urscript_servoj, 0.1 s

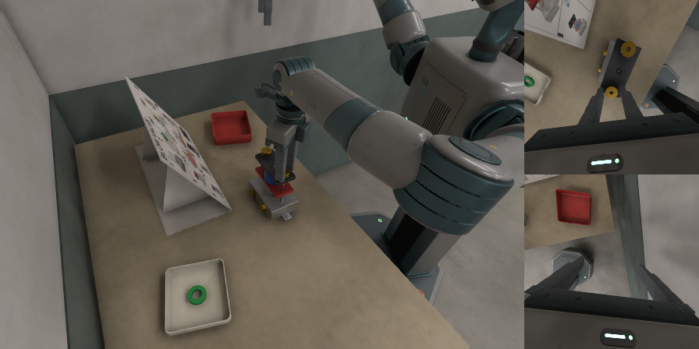R joints -18 131 26 87 128 -94 14, 522 -501 346, 0 0 -100, 0 -100 0, 128. L joints 112 30 -100 107 108 -86 33, 557 108 160, 0 0 -100, -66 -75 0, 38. Torso joints 630. Base. Camera 705 638 694, -12 -70 -71, -99 15 2
servoj([-0.3083, 2.2813, 0.4466, 1.5151, 2.2400, -1.6416, 0.2419]) # right
rq_move(0) # right
servoj([1.9489, 0.5242, -1.7401, 1.8598, 1.8885, -1.5003, 0.5766]) # left
rq_move(179) # left
set_torso([0.630])
set_base([0.000, 0.000, 0.0000])

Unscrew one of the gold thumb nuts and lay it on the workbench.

servoj([1.8975, 0.5270, -1.6699, 1.8589, 1.8551, -1.5570, -0.1114]) # left
